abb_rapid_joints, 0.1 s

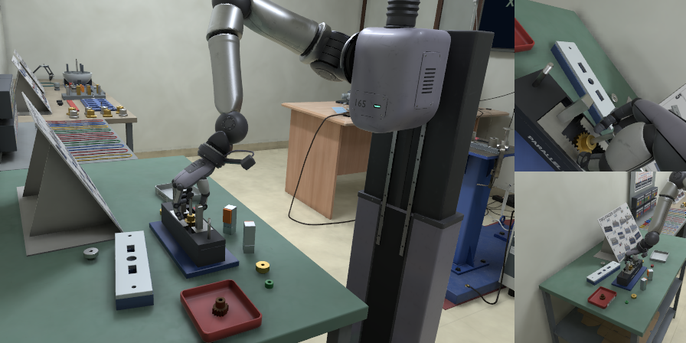R joints 121 26 17 118 31 40 -45, 479 -155 76, 0 0 -100, 99 -15 0, 18, tips 12 18 104, 13 60 105, 6 36 60, -8 34 54. Torso joints 826. Base. Camera 886 547 436, -61 -73 -31, -78 63 5
MoveAbsJ [121.3,25.6,17.2,118.2,31.1,40.2,-45.5], vmax, fine, tool0;
g_MoveTo 17.6;
Set_thumb [12.4,18.0,104.3];
Set_index [13.1,60.2,104.8];
Set_middle [5.6,36.2,60.5];
Set_ring [-8.0,33.6,53.8];
Set_torso [826.1];
Set_base [0.0,0.0,0.0];

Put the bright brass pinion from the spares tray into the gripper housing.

MoveAbsJ [127.5,25.0,16.0,121.0,35.6,38.4,-47.7], vmax, fine, tool0;
g_MoveTo 18.0;
Set_thumb [12.5,17.8,104.3];
Set_index [13.1,60.3,104.8];
Set_middle [4.6,37.2,67.5];
Set_ring [-8.0,33.5,54.6];
